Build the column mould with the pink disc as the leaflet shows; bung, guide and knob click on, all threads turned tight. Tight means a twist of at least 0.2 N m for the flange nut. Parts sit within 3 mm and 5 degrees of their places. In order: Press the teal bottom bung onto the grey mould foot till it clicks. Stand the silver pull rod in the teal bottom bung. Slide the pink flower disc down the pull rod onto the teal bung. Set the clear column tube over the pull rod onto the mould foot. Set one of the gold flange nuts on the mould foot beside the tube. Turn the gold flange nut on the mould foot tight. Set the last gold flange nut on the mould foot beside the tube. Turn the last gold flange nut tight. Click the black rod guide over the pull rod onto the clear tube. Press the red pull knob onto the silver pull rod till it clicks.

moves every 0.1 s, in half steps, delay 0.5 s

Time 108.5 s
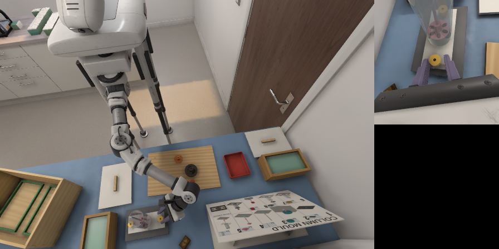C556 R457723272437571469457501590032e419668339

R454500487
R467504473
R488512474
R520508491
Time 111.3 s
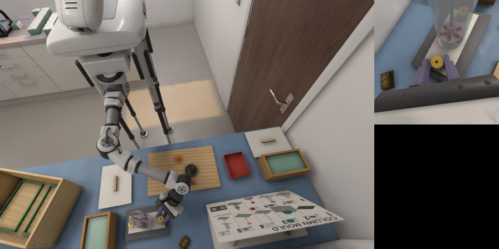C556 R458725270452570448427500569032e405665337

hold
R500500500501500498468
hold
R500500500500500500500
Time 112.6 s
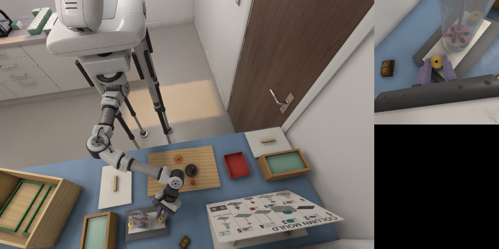C556 R458724270462571440415500553024e397663336

R500500500498536499500
R500498500499536497500
R500498500499530497500
R500498500498522499500
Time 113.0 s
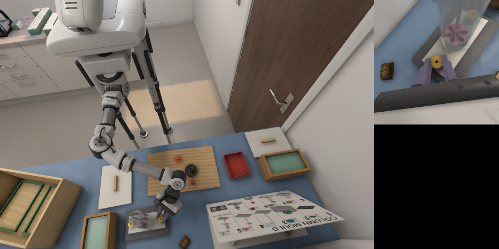C556 R458724270458570443420500560024e401664336

R500498500498516499500
hold
hold
hold
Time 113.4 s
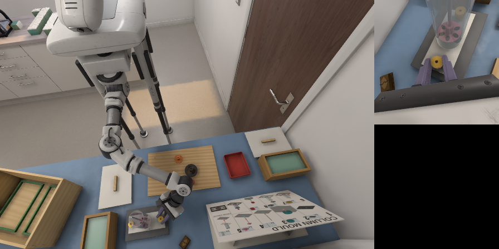C556 R458724271446571454435500576024e410667337

R500498500498502499510
hold
hold
hold
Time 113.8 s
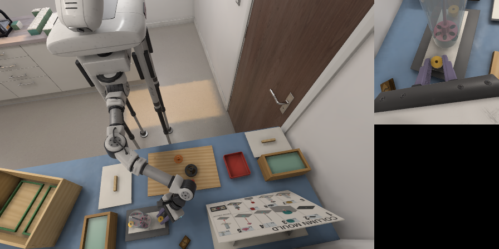C556 R458725271442571460443500582025e414668338

hold
R500502500
hold
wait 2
R503492502
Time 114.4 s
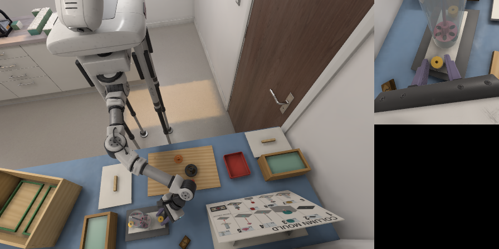C556 R458724271442571460444501583035e414668338

R509482505
R516472512500494500500
R520472521503488499500
R523478528505478496500e473488495
R524488530507472492500
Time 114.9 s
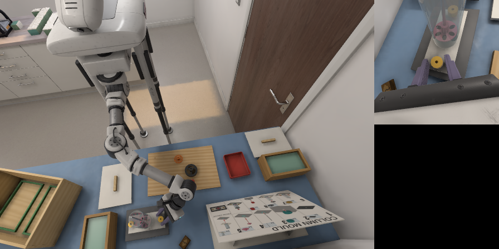C556 R458724271442571460444501583035e414668338

R525496536507466492500
R525492536509464493500
R526498539509464493500
R527498537509464493500
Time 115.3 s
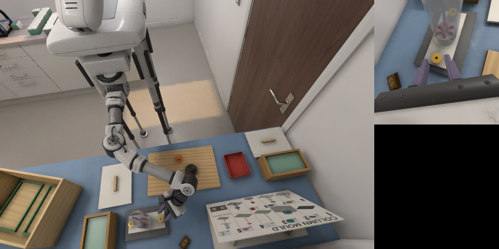C556 R462719274445572457439500579035e414665338

R528500540510464494500
R526498539509464496500
R526498539509464496500
R528498540509464496500
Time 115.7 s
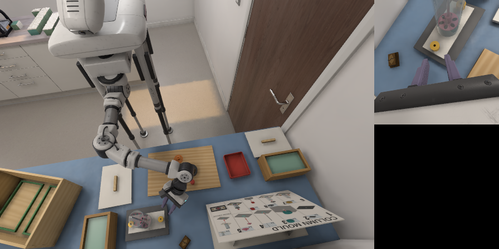C556 R467718281460576449422500562035e405663337

R525498540511464497500
R527498541511464497500
R525498540511464497500
R527498541510464499500
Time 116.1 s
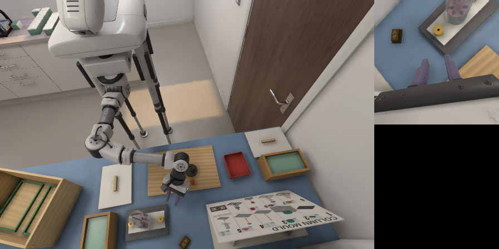C556 R472717289476580445408500540035e398661336

R525496540512464500500
R527496541512464500500
R524498542511464502500
R524498542511464502500
